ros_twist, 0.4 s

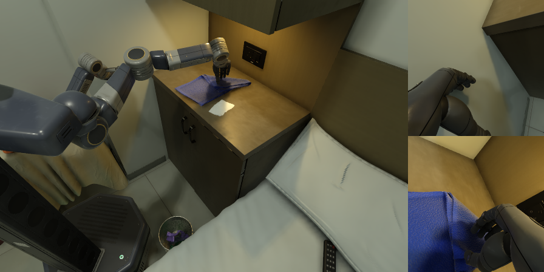R 610 -565 864, 7 -5 -100, 100 1 7, 31, tips 15 24 124, 21 70 125, 4 70 125, -12 70 121, -28 73 109. L 530 -74 799, 0 0 -100, -100 0 0, 96, tips 15 12 123, 21 -106 124, 4 -106 125, -13 -107 122, -28 -104 102. Camera -321 -631 1417, 69 10 -72, 14 -99 0

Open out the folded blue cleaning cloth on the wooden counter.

right_twist: {linear: {x: 0.010, y: 0.003, z: 0.015}, angular: {x: -0.16, y: -0.05, z: 0.61}}
right_gripper: {position: 0.031}
right_thumb: {thumb_x: 0.000, thumb_y: 0.000, thumb_z: 0.000}
right_index: {index_x: 0.000, index_y: 0.000, index_z: 0.000}
right_middle: {middle_x: 0.000, middle_y: 0.000, middle_z: 0.000}
right_ring: {ring_x: 0.000, ring_y: 0.003, ring_z: 0.000}
right_little: {little_x: 0.000, little_y: 0.000, little_z: 0.000}
left_twist: {linear: {x: 0.000, y: 0.000, z: 0.000}, angular: {x: 0.00, y: 0.00, z: 0.00}}
left_gripper: {position: 0.096}
left_thumb: {thumb_x: 0.000, thumb_y: 0.000, thumb_z: 0.000}
left_index: {index_x: 0.000, index_y: 0.000, index_z: 0.000}
left_middle: {middle_x: 0.000, middle_y: 0.000, middle_z: 0.000}
left_ring: {ring_x: 0.000, ring_y: 0.000, ring_z: 0.000}
left_little: {little_x: 0.000, little_y: 0.000, little_z: 0.000}
